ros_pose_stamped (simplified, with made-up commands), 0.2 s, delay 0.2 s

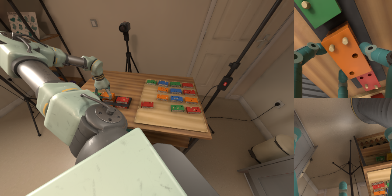R 312 -247 295, 0 0 -100, 0 100 0, 142, tips 0 -82 147, 71 41 147, -71 41 147. L 125 665 78, 0 0 -100, 69 73 0, 59, tips 0 39 147, 31 -19 147, -32 -18 147. Base. Head 55 45. Camera 69 68 576, 40 58 -71, 82 -57 0
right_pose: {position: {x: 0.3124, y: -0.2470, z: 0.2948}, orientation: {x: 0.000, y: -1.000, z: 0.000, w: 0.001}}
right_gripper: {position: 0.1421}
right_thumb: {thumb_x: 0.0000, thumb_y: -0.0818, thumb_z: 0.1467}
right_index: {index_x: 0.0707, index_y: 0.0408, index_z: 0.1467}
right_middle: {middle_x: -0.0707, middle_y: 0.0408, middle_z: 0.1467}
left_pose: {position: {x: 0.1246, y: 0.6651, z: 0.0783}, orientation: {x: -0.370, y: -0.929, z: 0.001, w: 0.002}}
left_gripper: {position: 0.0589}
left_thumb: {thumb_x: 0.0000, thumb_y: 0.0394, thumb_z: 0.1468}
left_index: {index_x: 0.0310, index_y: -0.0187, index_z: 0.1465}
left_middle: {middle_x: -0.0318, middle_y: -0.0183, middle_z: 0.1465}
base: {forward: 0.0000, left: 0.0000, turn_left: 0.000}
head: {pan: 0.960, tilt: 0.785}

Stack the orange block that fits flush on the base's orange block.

right_pose: {position: {x: 0.3121, y: -0.2472, z: 0.2949}, orientation: {x: 0.000, y: -1.000, z: 0.000, w: 0.001}}
left_pose: {position: {x: 0.1260, y: 0.6648, z: 0.0759}, orientation: {x: -0.371, y: -0.929, z: 0.001, w: 0.002}}
left_gripper: {position: 0.0441}
left_thumb: {thumb_x: 0.0000, thumb_y: 0.0327, thumb_z: 0.1454}
left_index: {index_x: 0.0300, index_y: -0.0141, index_z: 0.1458}
left_middle: {middle_x: -0.0305, middle_y: -0.0138, middle_z: 0.1460}
